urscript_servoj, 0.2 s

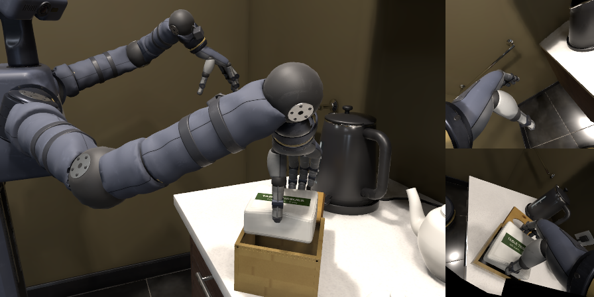R joints 67 67 -21 52 89 -110 -67, 478 -591 1059, -1 0 -100, 60 80 0, 92, tips 16 -7 125, 21 101 125, 4 100 125, -13 98 121, -28 97 106. L joints 106 12 -77 85 69 -97 69, 572 -22 1152, 0 0 -100, -100 0 0, 96, tips 15 12 123, 21 -106 124, 4 -106 125, -13 -107 122, -28 -104 102. Torso joints 650. Camera 192 -1070 1328, 33 89 -31, 94 -35 0
servoj([1.1652, 1.1747, -0.3598, 0.9161, 1.5543, -1.9249, -1.1777]) # right
rq_move(11) # right
set_thumb([0.016, -0.007, 0.125]) # right
set_index([0.021, 0.101, 0.125]) # right
set_middle([0.004, 0.100, 0.125]) # right
set_ring([-0.013, 0.098, 0.121]) # right
set_little([-0.028, 0.097, 0.106]) # right
servoj([1.8568, 0.2108, -1.3357, 1.4762, 1.2044, -1.6845, 1.2034]) # left
rq_move(0) # left
set_thumb([0.015, 0.012, 0.123]) # left
set_index([0.021, -0.106, 0.124]) # left
set_middle([0.004, -0.106, 0.125]) # left
set_ring([-0.013, -0.107, 0.122]) # left
set_little([-0.028, -0.104, 0.102]) # left
set_torso([0.650])

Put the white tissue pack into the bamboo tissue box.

servoj([1.1460, 1.1802, -0.3531, 0.9243, 1.5612, -1.9143, -1.1809]) # right
rq_move(53) # right
set_thumb([0.015, 0.002, 0.126]) # right
set_index([0.021, 0.097, 0.126]) # right
set_ring([-0.013, 0.095, 0.121]) # right
